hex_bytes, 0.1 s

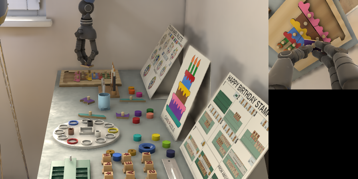R -226 560 2180, 0 100 -1, -82 1 57, 1, tips 0 -13 177, 15 13 179, -15 7 177. Camera 648, 1 31 95, 100 -2 0

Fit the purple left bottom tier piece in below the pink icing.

87B8878207FE8019C4FFF800800800800800800800800800
